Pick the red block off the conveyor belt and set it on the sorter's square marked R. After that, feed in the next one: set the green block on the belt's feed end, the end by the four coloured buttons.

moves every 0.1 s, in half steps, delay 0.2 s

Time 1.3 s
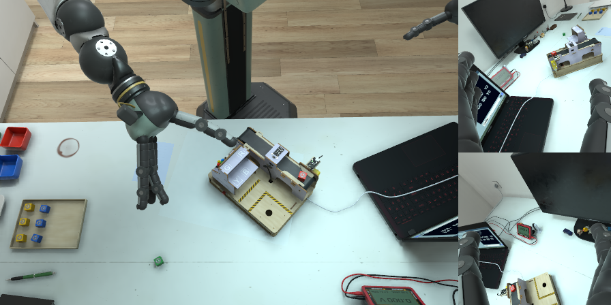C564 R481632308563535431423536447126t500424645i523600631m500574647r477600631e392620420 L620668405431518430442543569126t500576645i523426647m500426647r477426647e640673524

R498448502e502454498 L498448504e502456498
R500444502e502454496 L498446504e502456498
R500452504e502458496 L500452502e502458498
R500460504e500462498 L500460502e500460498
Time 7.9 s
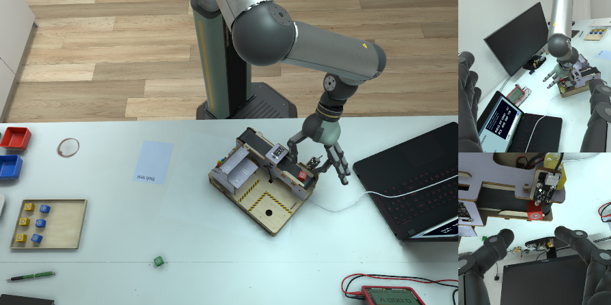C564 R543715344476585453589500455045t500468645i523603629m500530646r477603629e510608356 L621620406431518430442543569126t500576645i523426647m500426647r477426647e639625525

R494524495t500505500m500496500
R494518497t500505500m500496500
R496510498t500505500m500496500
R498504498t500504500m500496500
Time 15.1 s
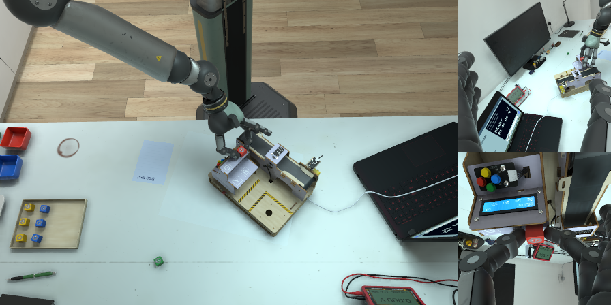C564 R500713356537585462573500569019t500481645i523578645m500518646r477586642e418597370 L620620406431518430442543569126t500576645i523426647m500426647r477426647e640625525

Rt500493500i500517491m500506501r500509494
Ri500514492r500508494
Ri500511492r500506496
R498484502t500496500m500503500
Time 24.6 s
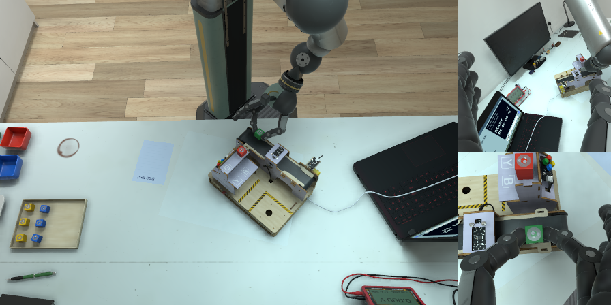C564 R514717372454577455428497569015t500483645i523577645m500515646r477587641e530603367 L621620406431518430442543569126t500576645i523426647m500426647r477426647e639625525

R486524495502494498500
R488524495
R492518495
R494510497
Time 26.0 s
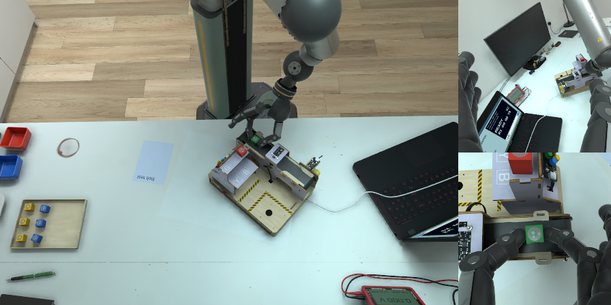C564 R512724371456577454426497567019t500481645i523577645m500517647r477586641e529608367 L621620406431518430442543569126t500576645i523426647m500426647r477426647e639625525

Rt500490500i500514493m500508500r500509494
Rt500488500i500517491r500512491
Rt500490500i500516490
Rt500492500i500511492r500508493
R498490502i500505496m500501500r500506495
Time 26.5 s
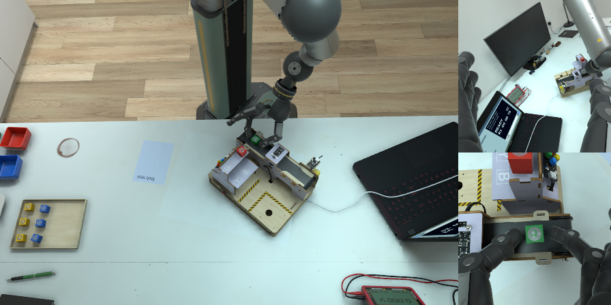C564 R512724371456577454426497567032t500474645i523590639m500524647r477593637e529608367 L621620406431518430442543569126t500576645i523426647m500426647r477426647e639625525

R500474504t500498500i500504497
R504454506t500503500i500504496
R509436511t500505500i500503497r500501499e510450499
R516424519i500504496e525428510
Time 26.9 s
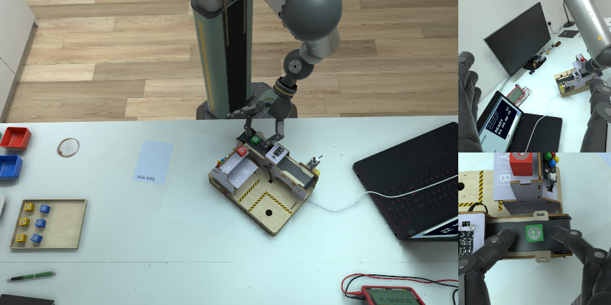C564 R512721371456578454426497567041t500467645i523599632m500526647r477602630e529606367 L621620406431518430442543569126t500576645i523426647m500426647r477426647e639625525

R522416526i500503498e536422521
R525418530e539414533
R524428528i500503497e531424532
R520440522e520438526
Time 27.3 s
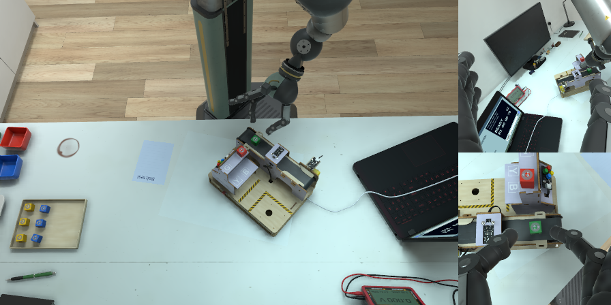C564 R516706375457578454425498566037t500471645i523600632m500526647r477602629e533592368 L621620406431518430442543569126t500576645i523426647m500426647r477426647e639625525

R513458515i500501499e516452525
R505474508e514464523
R500488504
R498496500
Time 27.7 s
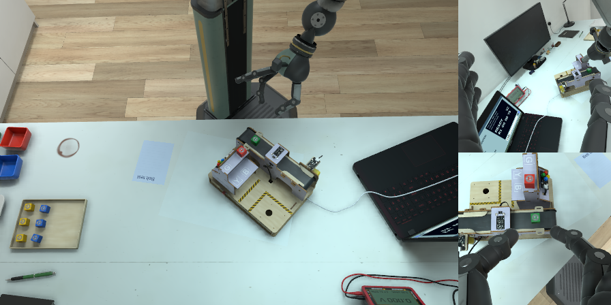C564 R521692380456577454425497566036t500472645i523602629m500526647r477603629e539576376 L621620406431518430442543569126t500576645i523426647m500426647r477426647e640625525

hold
hold
hold
hold
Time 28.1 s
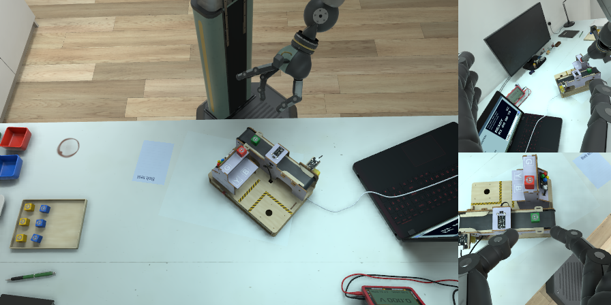C564 R521691380456577454425497566036t500472645i523603629m500526647r477603629e539575376 L621620406431518430442543569126t500576645i523426647m500426647r477426647e640625525

hold
hold
hold
hold
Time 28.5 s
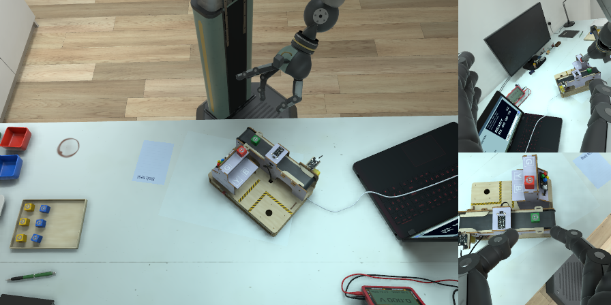C564 R521691380456577454425497567036t500472645i523603629m500526647r477603629e539575376 L621620406431518430442543569126t500576645i523426647m500426647r477426647e639625525

hold
hold
hold
hold
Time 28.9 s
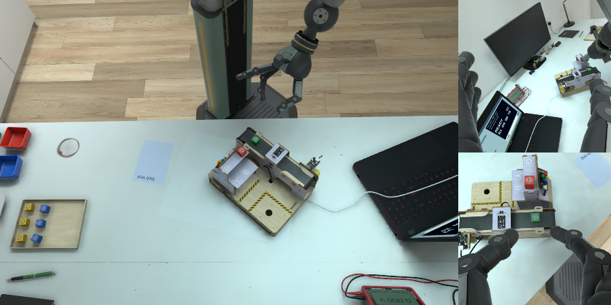C564 R521691380456577454425497567036t500472645i523603629m500526647r477603629e539575376 L621620406431518430442543569126t500576645i523426647m500426647r477426647e639625525

done
